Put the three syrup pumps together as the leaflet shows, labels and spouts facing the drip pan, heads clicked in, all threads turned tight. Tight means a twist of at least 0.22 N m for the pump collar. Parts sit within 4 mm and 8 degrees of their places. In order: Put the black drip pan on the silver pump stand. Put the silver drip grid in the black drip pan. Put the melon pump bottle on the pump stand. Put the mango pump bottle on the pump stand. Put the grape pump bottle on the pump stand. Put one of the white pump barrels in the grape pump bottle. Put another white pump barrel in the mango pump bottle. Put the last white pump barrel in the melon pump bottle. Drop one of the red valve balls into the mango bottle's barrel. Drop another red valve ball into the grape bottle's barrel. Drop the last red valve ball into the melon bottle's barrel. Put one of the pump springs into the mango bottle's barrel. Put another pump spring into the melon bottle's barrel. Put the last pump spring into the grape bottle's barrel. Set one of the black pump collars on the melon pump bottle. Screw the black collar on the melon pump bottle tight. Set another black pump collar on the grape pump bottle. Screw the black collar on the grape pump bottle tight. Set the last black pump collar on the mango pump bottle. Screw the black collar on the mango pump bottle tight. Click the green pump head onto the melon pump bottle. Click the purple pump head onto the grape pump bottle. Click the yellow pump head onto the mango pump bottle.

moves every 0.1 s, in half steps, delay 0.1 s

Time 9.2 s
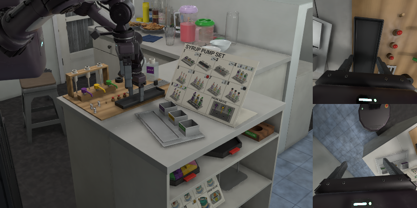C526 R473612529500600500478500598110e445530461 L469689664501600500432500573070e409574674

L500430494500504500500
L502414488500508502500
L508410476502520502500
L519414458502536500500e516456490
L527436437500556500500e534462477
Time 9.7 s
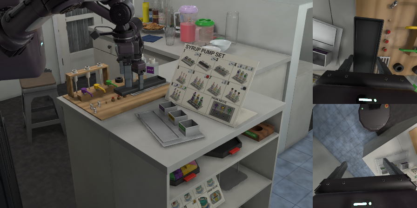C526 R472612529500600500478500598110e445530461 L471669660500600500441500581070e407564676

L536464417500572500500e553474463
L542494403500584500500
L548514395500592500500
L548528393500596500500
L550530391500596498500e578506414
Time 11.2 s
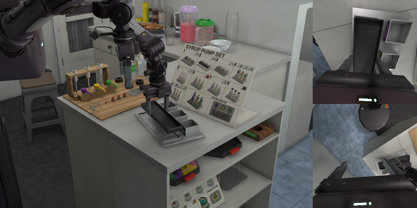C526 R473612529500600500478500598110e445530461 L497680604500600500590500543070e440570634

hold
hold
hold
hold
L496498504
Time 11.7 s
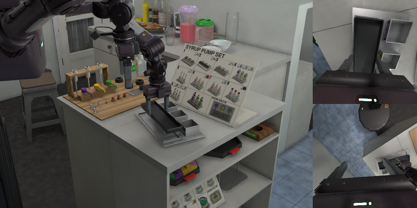C526 R473612529500600500478500598110e445531461 L497680604500600500590500543070e440570634

hold
hold
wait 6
L494502504
L490508506
L486516510
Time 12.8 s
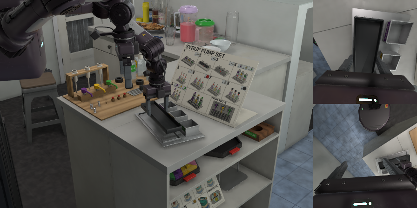C526 R473612529500600500478500598110e445531461 L496681604500600500590500543070e440570635

L484520512e494526512
L486522512
L490522508
L494518504
L496516500
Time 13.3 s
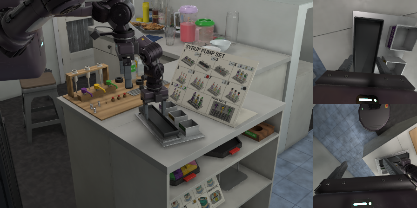C526 R473612529500600500478500598110e445530461 L493688607500600500590500543070e439575637

L498514500
L498512500
L498508500
L496506500
hold
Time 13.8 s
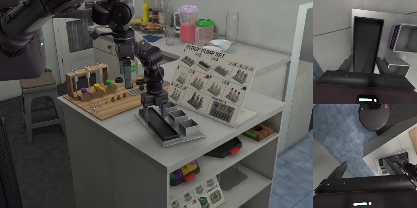C526 R473612529500600500478500598110e445530461 L493690606500600501590500543070e439577635

L496506502
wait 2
L496502502
L496498502
L496492502
L498486500
L498484500
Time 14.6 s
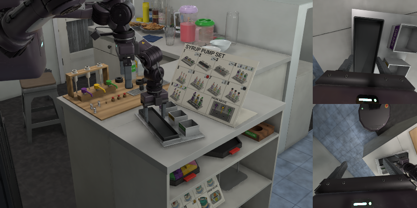C526 R473612529500600500478500598110e445530461 L493690607500600500590500543070e439577636

L496486500
hold
hold
L498498502
hold
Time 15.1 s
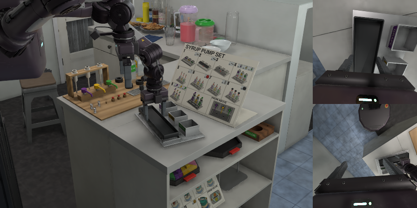C526 R473612529500600500478500598110e445530461 L493688606500600500590500543070e439576637

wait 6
L498498500500502500500
L498498498
L498498498
L498500498
hold
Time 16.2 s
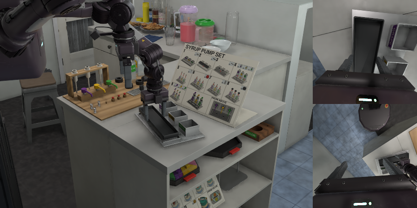C526 R473612529500600500478500598110e445530461 L494688606500600500591500542070e439576636

L498502500
L498506500
L496510500
L496510500
L498508500
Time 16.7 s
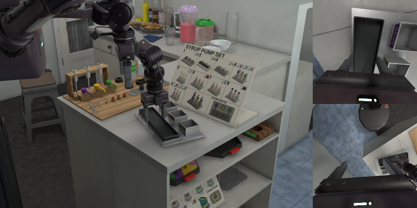C526 R473612529500600500478500598110e445530461 L493690606500600500591500542070e439578635

L498504502
L496502502500500500500
L496500502
hold
hold
L496500502502500502519
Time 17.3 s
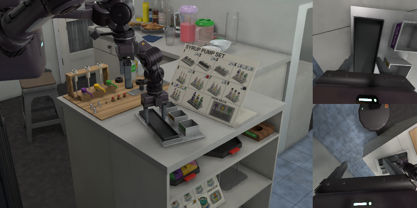C526 R473612529500600500478500598110e445530461 L494691606501600499591500542070e439578636

hold
hold
hold
L498498500
hold
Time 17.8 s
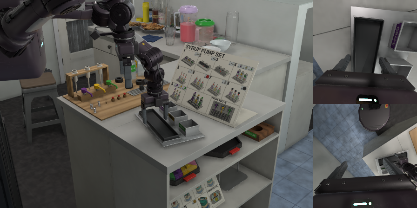C526 R473612529500600500478500598110e445530461 L494691606500600500591500542089e439578635

L496494502
L496486502
L498472504
L498456506500498498500
L494450518500490500500
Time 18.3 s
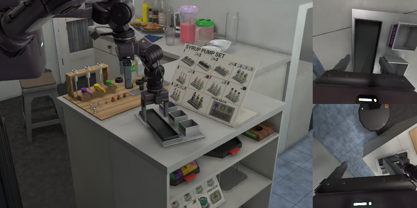C526 R473612529500600500478500598110e445530461 L494686606500600500590500543089e439575637

L487454540500478500500
L481466564500464500500e479480550
L478478588500450500500e469486557
L474488603498442500500
L472494611498438500500
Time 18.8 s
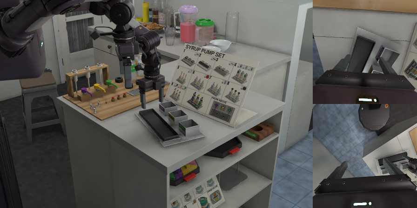C526 R473612529500600500478500598110e445530461 L489678625501600500568500573089e431570653

L470496613500436500500
L472494611500434500500
L472494609500436500500e463500541
L472496611500436500500
L472494609500436500500
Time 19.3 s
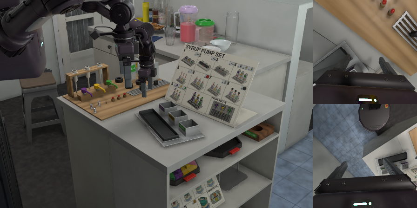C526 R472612529500600500478500598110e445530461 L482677656501600500513500599089e418571668

L470494609500436502500
L472494611500436500500
L474494611500436500500
L472496603500440500500
L476494590502448500500
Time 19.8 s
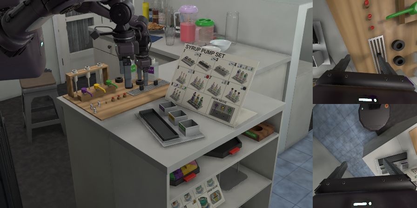C526 R472612529500600500478500598110e445530461 L475676687500600499454501589089e409574674

L481494570502460500500e504502496
L487496544500474500500
L494496522500486500500
L496498508502494500500
hold
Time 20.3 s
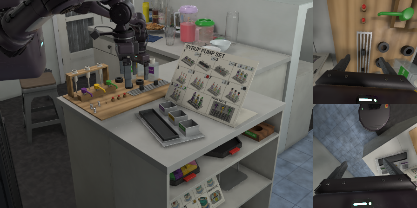C526 R473612529500600500478500598110e445530461 L473675698500600500435500576089e409574674

hold
L498496496500500500500
hold
L498498498500500500460
L498498498500500500460
L498498496500500500460
hold
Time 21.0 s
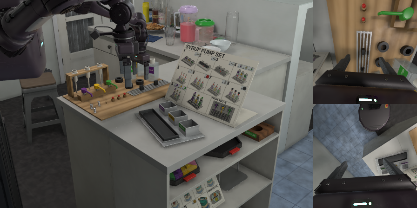C526 R473612529500600500478500598110e445530461 L473675699500600500435500576089e409574674

hold
L496498498500500500460
L496498498500500500467
hold
hold
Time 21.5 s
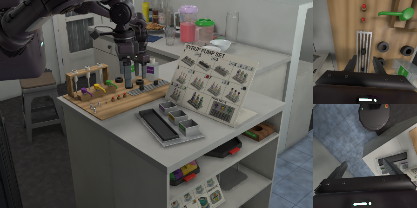C526 R472612529500600500478500598110e445530461 L473675698500600500435500576037e409574674

hold
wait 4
L498502496
L500512494500498500500
L502528492500496500500
L504548492500496500500
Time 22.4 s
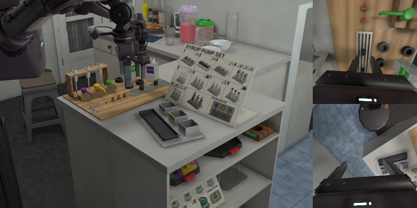C526 R472612529500600500478500598110e445530461 L473678698500600500434500575034e411576673

L502556494502496500500
L500552496
L498536498500500498500
L496518498
L494506498
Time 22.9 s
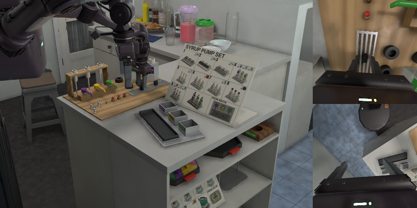C526 R473612529500600500478500598110e445530461 L474691697500600500433500574034e415584668

hold
L498500498
hold
hold
L496496496
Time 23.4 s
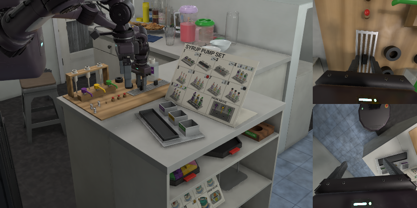C526 R473612529500600500478500598110e445530461 L474692698500600500433500574034e415585668

hold
hold
L498496498500500500466
hold
hold
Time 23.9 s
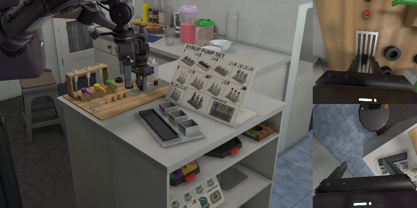C526 R472612529500600500478500598110e445530461 L474691697500600500433500574034e415585668

L496498496
hold
hold
L496494498
L496484498
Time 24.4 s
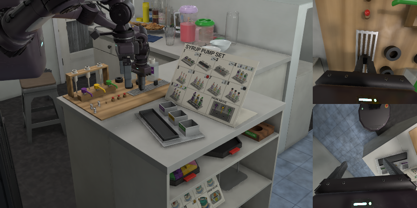C526 R473612529500600500478500598110e445530461 L474691697500600500433500574012e415585668

L498466498
L498448496
L496430492500502500500
L498414488500506500500
L500402480500512500500e486446518
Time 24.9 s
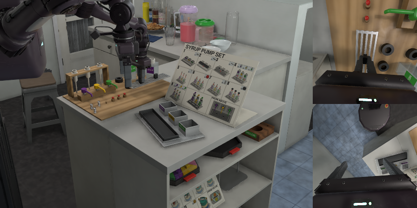C526 R472612529500600500478500598110e445530461 L474677696500600500434500575012e410576674

L503392470500516500500e488440516
L505386464502520500500
L507384460500524500500e494444502
L507386456500526500500e502434494
L507392452500528500500e506432488
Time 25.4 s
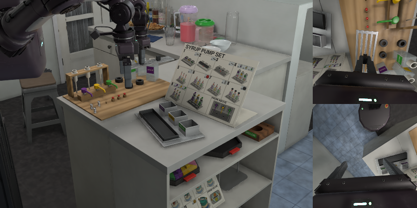C526 R473612529500600500478500598110e445530461 L476647687501600500451500587012e404559677

L509416442500532500500e512440482
L511452430500540500500e518458480
L514492418500550500500e524480480
L516530408500556500500
L518556404500558500500
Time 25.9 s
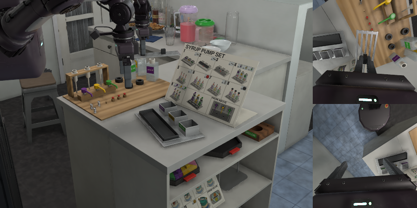C526 R472612529500600500478500598110e445530461 L480638668500600500490500600012e408549673

L520566402500560500500
L518568402500560498500
L518568402500558498500
L516568402500558498500
L518568402500558500500
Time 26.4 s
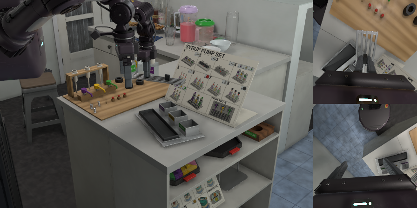C526 R473612529500600500478500598110e445530461 L485658641500600500545500589012e421556664

L518570404500558500500
L518570404498560498500e555532433
L516564410498556498500
L514554422500548498500
L509542440500538498500e527542453
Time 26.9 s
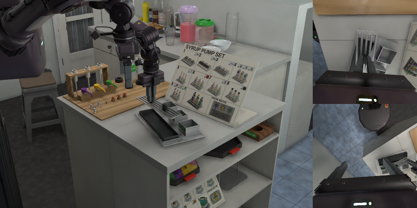C526 R473612529500600500478500598110e445530461 L490676616499600500584500554012e435565646

L505526460498524498500e517536470
Re504502506 L500514480498512500500
L500504494
L498500500500502498500
hold
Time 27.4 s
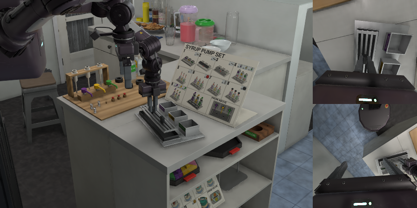C526 R473612529500600500478500598110e445530461 L491681611500600500591500542012e437570642

hold
hold
L498502500
L500508500
L500514500
L498516500
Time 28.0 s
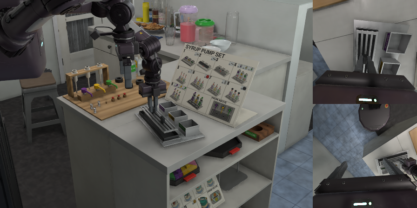C526 R473612529500600500478500598110e445530461 L492682610500600500591500542012e437572642

L498520500
L498520502
L496522500
L496520500
L498514500
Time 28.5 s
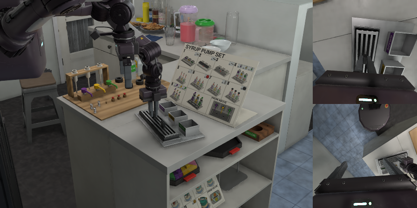C526 R473612529500600500478500598110e445530461 L492689610500600500591500542012e438576640

L498506500
L498502500
hold
hold
L498498502498500500521
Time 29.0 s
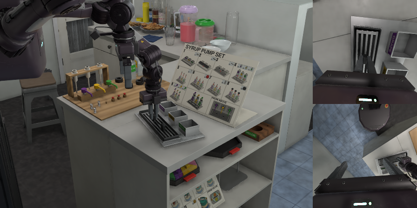C526 R473612529500600500478500598110e445530461 L492690610500600500591500542012e438577639

hold
hold
hold
hold
hold
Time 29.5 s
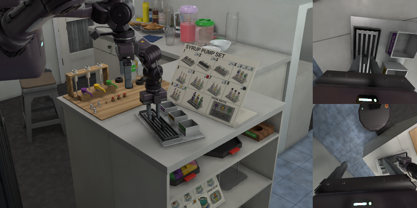C526 R473612529500600500478500598110e445530461 L492690610500600500591500542033e438577639

L496494500e506496492
L496486500
L496472500500502500500
L498456502
L496444504500512500500
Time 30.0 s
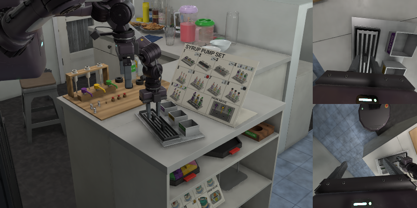C526 R473612529500600500478500598110e445530461 L492686610500600500591500542033e437572641

L494442508500526500500
L490448516500546500500
L486460522500568500500e490468520
L483468528500582500500e488478522
L483472530500590502500e488482522
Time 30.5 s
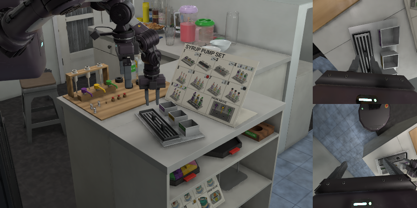C526 R473612529500600500478500598110e445531461 L490673614500600500600500500033e434562647

L485472530500596500500e488486520
L481476530500596500500e486492522
L483474530500596500500e484484522
L483474528500598500500e484490522
L483472528500598500500e484486520
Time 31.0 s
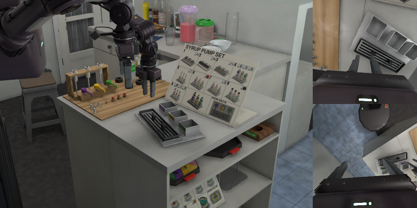C526 R473612529500600500478500598110e445531461 L486666622500600500562500422033e429558655

L481474530500596500500e482486522
L483476528500590500500e482492522
L485480526500580500500e486494516
L490484520500562500500
L492488512500542500500
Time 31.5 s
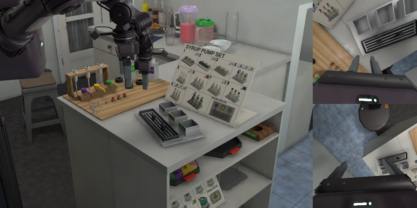C526 R473612529500600500478500598110e445531461 L482660630500600500485500401033e424554660

L494492506500524500500
hold
L498498500500502500500
hold
hold
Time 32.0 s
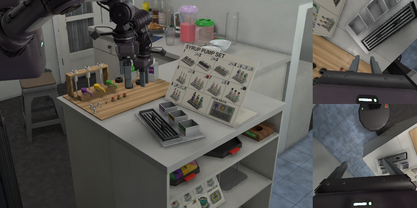C526 R473612529500600500478500598110e445530461 L482659631500600500469500405033e423553661

hold
hold
L498498498
hold
L498500498
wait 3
B496505496
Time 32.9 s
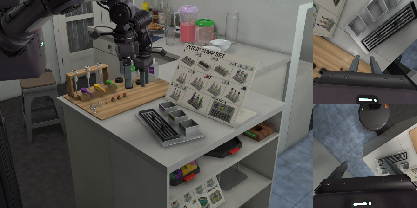C526 R473612529500600500478500598110e445530461 L482659630500600500469500405033e424553661

B489514489
B481525481
B475534474
B470542469
L496498506500500500500 B466548465
